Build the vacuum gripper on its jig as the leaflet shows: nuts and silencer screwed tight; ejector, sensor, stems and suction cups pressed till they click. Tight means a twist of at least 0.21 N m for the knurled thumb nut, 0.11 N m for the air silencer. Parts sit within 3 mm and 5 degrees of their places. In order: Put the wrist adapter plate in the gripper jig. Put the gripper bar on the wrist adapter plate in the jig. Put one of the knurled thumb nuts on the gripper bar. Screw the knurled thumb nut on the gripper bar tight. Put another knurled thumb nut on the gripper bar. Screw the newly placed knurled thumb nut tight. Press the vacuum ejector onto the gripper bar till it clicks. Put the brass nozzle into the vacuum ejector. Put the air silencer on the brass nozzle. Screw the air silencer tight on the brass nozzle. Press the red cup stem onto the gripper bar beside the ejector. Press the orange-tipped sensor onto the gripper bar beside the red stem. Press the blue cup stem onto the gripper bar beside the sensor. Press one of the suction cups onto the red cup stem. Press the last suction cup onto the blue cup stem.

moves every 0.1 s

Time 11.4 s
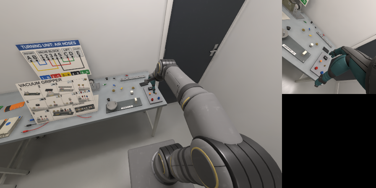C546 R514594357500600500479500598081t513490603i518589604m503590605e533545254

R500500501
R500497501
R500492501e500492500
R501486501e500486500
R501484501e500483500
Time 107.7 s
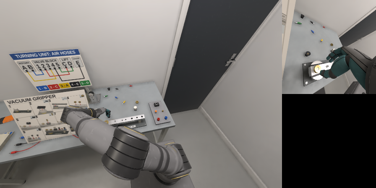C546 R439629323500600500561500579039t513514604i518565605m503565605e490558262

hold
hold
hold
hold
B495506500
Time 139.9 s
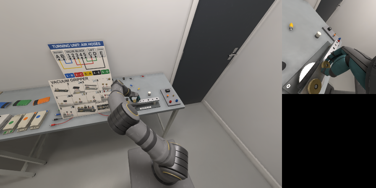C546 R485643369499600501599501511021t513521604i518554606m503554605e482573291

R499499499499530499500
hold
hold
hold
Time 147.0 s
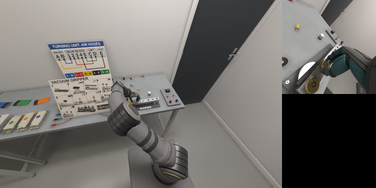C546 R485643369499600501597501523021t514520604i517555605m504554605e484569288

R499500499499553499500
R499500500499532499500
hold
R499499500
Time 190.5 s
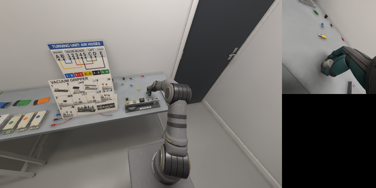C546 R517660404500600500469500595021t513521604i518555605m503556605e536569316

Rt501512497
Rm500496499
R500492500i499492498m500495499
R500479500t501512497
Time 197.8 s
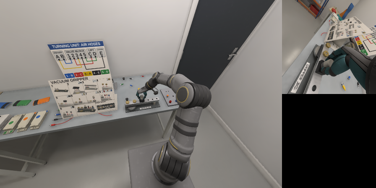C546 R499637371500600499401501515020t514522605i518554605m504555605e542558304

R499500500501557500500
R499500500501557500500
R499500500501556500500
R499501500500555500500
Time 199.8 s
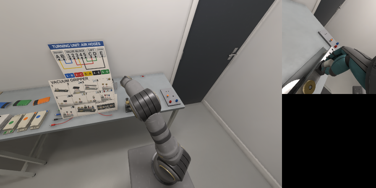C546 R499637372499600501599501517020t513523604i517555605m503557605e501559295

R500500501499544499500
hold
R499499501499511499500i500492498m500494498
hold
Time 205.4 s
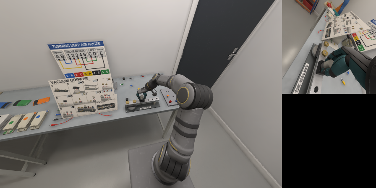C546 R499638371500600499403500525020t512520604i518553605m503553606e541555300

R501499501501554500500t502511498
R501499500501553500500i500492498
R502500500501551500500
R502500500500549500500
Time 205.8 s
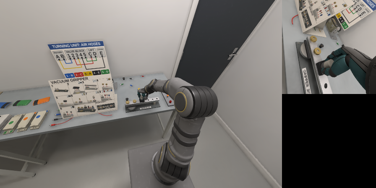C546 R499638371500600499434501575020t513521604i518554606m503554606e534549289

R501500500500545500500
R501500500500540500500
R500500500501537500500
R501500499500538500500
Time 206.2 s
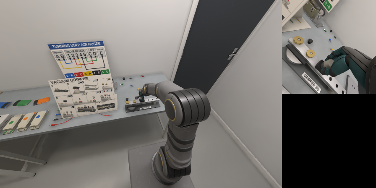C546 R499638371499600499477501597020t513522604i519554606m503555606e525547284

R501500500500540499500
R502499500500543498500
R502499500501547498500t501507498i498490497m501492497
R502499500501551498500
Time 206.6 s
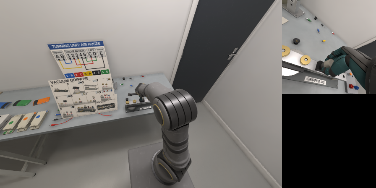C546 R499638371498600499523502597020t513522604i518554606m503555606e517548283

R502499500501554498500
R502499499500555498500
R501499499500555498500
R501499498499554498500
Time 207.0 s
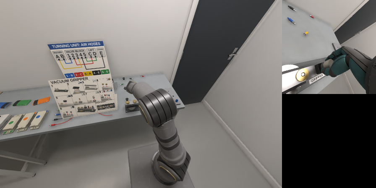C546 R499638372498600500574501567020t514521604i517554606m504554605e507553288

R501499498499554498500
R500499498499554499500
R500500498499555499500t499510497i500491497m500495498
R499500497499547499500
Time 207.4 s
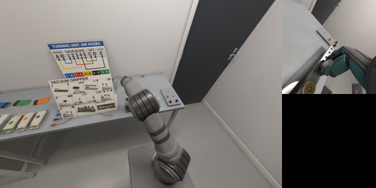C546 R500638372499600500599501513020t514520604i517553606m504553605e499561296

R499499498499531499500
R499499498
hold
hold
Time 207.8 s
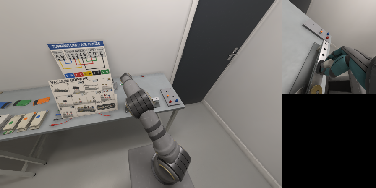C546 R500638371500600500599500485020t513521604i518553606m504554605e497567301

hold
R499499498500498500500t500506499i499495499m500497499
R499499498500495500500t500501500i500499500m500499500
R499499498499489500500t500499500i500501500m500501500
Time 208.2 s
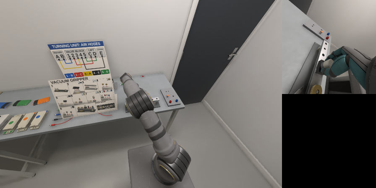C546 R500638371500600501599500487022t514520604i518555606m504554606e497566301

R499499498499482500500t500498500i500501500m500502500
R500499499499466500500t499498500i500502500m500502500
R500499500500450500500t500497500m500503500
R500499500500439500500t500494500i500509499m500508500
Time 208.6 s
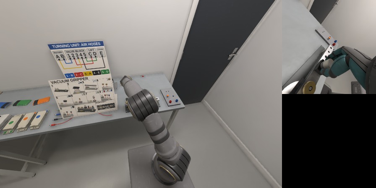C546 R500638371499600500597501526028t513517604i518557606m504558606e499561296

R499499500500434500500t500496500i500508499
R499500500500432500500t499499500
R499500499500432500500i500501500
R499500499500434500500
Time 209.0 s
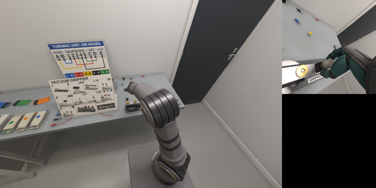C546 R499638371500600499553501585037t513515604i518564605m504564606e510551286

R499500499500437500500
R500500499500445501500
R501499501501453501500
R501498501501460501500
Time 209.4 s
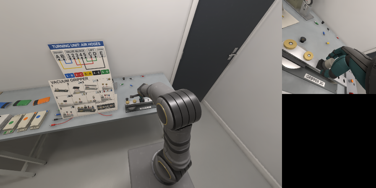C546 R499638371500600499494502600036t512515604i518564605m504564606e520547283

R502498502501463500500
R502499502501464500500
R501499502500463501500
R500499502500461502500
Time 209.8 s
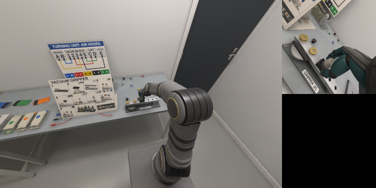C546 R499638371502600499455502589036t512515604i518564605m504564606e528547285

R499498501500455502500
R499498501500446502500
R499498501500438502500
R500498501499434502500
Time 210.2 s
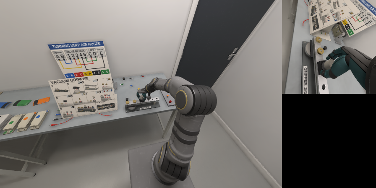C546 R499638371501600500412501548036t512515604i518564605m504564606e537551293

R501499501499432502500
R502500500499432501500
R502500500499432501500
R502501500499433500500i500499500m500498499
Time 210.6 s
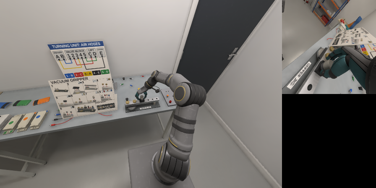C546 R499637371500600500404500474036t512515604i518564605m504564606e542562308

R503501500499446500500t500505500i500495500m500494499
R502501500499464499500
Ri500495500m500495500
R500500500500493500500t500503500i500495500m500496500
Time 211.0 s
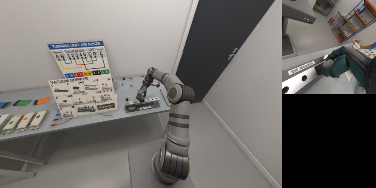C546 R499638371500600500422500438026t513519604i518558605m504557605e540571317

R500500500500498500500t500498500i500495500m500496500
R500500500t500498500i500495500m499496500
Ri500494500m499496500
Ri500494500m500501500
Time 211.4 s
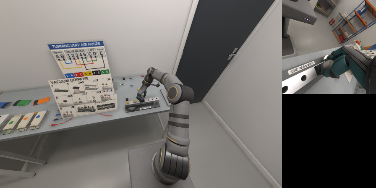C546 R499638371500600500422500437023t513517604i518553606m503554605e540571317

Rt500502500i499498499m501500500
Rt501506499i499497498m500498499
Rt501510498i499494497m500496499
Rt501511498i500492498
R501499500500504500500t500506499i500495498m500498499
R500499500500519500500
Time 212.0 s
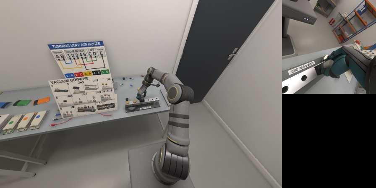C546 R499638371500600500422500438020t513520604i518552605m503554605e540571317

R500499500500535500500
R500499500500547500500i499495499
R500499501500552500500
R500499501500554500500t501507499i499494499m500497499
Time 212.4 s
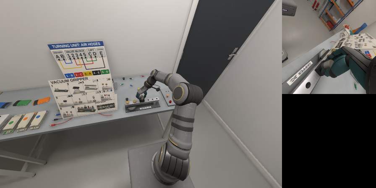C546 R499638371500600500403500477021t512520604i518552605m503554605e542563309

R500499501500554500500t502508499
R501499501501555500500t502509498i500493498m500496499
R501500501501554500500
R501500500501554500500
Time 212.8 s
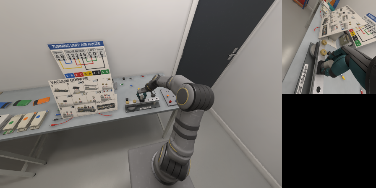C546 R498638371500600500407500537020t512520604i518552605m503554605e540554297

R501500500500554500500
R502500500500552500500
R502500500500550500500
R502500500500545500500
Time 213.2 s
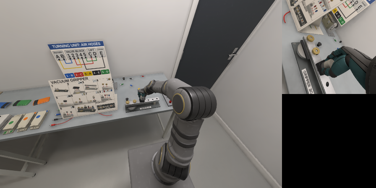C546 R499638371500600499444501583020t512522604i518554606m503555605e532548288

R501499499501540500500
R501499499501536500500
R500500499500536500500t501506499i499490497m501495498
R501500499500538499500
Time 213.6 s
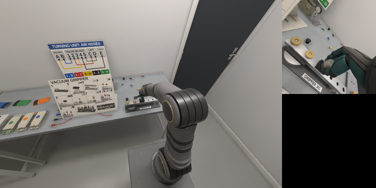C546 R499638371499600499484501599020t512522604i519554606m503555605e524547283

R501499500500541499500
R502499500501546498500i499491497m500493498
R502499500501551498500
R502499500500553498500
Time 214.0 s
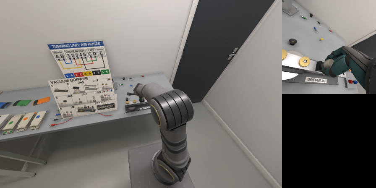C546 R499638371498600499532501595020t513522604i519554606m503555605e515549283

R502499499500554498500i498490497m501494498
R501499499500555498500m501495498
R501499498500555498500
R500499498499555498500
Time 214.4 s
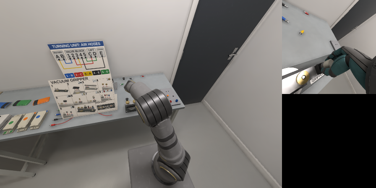C546 R499638372499600500581501559020t514521604i518553605m504554605e505554289

R500499498499554499500
R500499498499554499500
R500499497499550499500
R499500498499536499500t499508498i500491497
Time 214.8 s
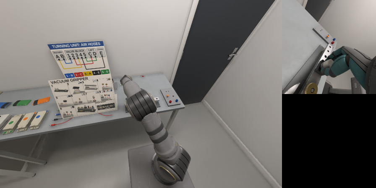C546 R500638371499600500600501502020t514520604i517553605m504554605e497563298

R499499498
R499499498
hold
hold
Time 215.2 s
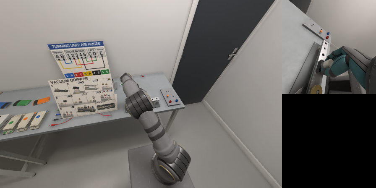C546 R500638371500600500599500485020t513520604i518553605m504554605e496567301

R499499498499498500500t499506499i499494498m500497499
R499499498499495500500t500502500i500498500m500499500
R499499498499489499500t500499500i500501500m500501500
R499499499500482499500t500499500i500501500m500501500
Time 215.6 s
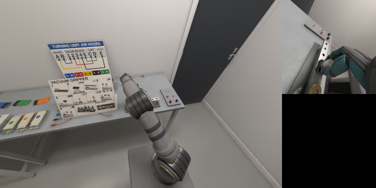C546 R500638371500600500600500491023t514519604i519555606m504555605e496566300

R500499499500466500500t499498500i500501500m500502500
R500499500500450500500t500497500i500502500m500503500
R500499500500438500500t500494500i500508499m500508500
R499500500500433500500t499495500i499509499m500508500
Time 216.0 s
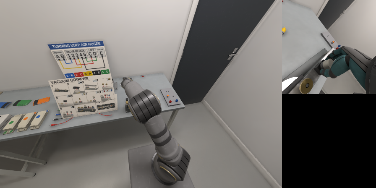C546 R500638372500600500590500543032t514515604i519560605m504560605e500558293

R499500500500432500500t499498500i499506500
R499500499500433500500
R499500499500435500500
R499500498500437500500
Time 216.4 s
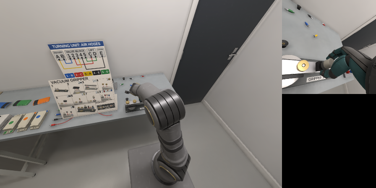C546 R499638371500600499537501593037t513514604i518564606m504564605e512550284

R499500499500444500500
R501499500501453501500
R501498502501460501500
R502498502501464501500
